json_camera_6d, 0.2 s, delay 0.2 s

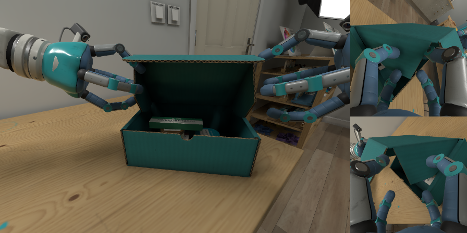R 149 -48 232, -81 12 57, 26 95 17, 73, tips 0 -44 124, 42 0 124, 0 42 124, -42 0 124. L -75 -56 276, 89 20 41, 30 -93 -21, 43, tips 0 31 123, 26 0 123, 0 -26 122, -27 0 122. Base. Head 5 24. Camera 208, 0 -91 -41
{"right": {"position": [0.149, -0.048, 0.232], "rotation": [0.519, -0.292, 0.803, 0.264, 0.949, 0.174], "gripper": 0.073, "thumb": [0.000, -0.044, 0.124], "index": [0.042, 0.000, 0.124], "middle": [0.000, 0.042, 0.124], "ring": [-0.042, 0.000, 0.124]}, "left": {"position": [-0.075, -0.056, 0.276], "rotation": [-0.342, -0.316, 0.885, 0.303, -0.929, -0.214], "gripper": 0.043, "thumb": [0.000, 0.031, 0.123], "index": [0.026, 0.000, 0.123], "middle": [0.000, -0.026, 0.122], "ring": [-0.027, 0.000, 0.122]}, "base": [0.000, 0.000, 0.000], "head": [0.081, 0.420]}

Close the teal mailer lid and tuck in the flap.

{"right": {"position": [0.184, -0.084, 0.214], "rotation": [0.460, -0.476, 0.749, 0.585, 0.797, 0.147], "gripper": 0.100, "thumb": [0.000, -0.057, 0.123], "index": [0.057, 0.000, 0.124], "middle": [0.000, 0.057, 0.124], "ring": [-0.057, 0.000, 0.124]}, "left": {"position": [-0.075, -0.055, 0.278], "rotation": [-0.344, -0.315, 0.885, 0.302, -0.929, -0.214], "gripper": 0.042, "thumb": [0.000, 0.028, 0.123], "index": [0.028, 0.000, 0.123], "middle": [0.000, -0.028, 0.123], "ring": [-0.028, 0.000, 0.123]}, "base": [0.000, 0.000, 0.000], "head": [0.081, 0.420]}
